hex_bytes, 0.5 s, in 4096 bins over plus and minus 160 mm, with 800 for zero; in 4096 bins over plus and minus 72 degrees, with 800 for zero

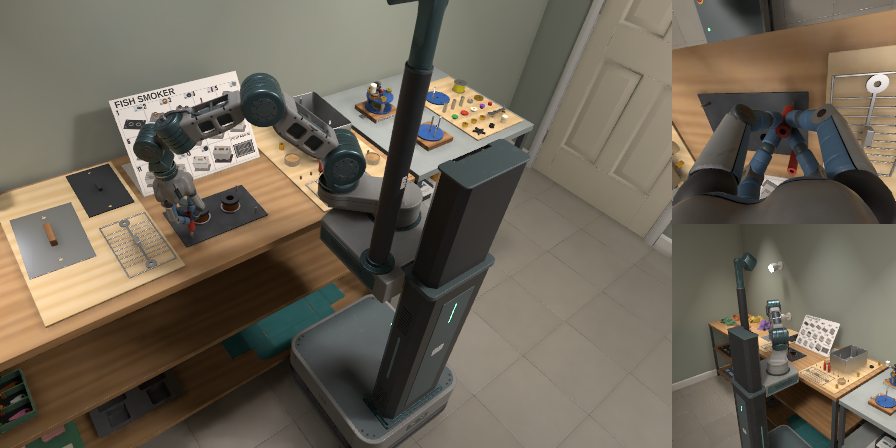R -325 961 1027, 20 97 12, -96 16 24, 13, tips 0 -16 156, 16 0 157, 0 16 157, -16 0 157. Base. Camera 1063, 6 68 73, 100 -9 0

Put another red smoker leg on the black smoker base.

81A8078A779B80E80FFFF8007F6812800800800800800800800800800800800800
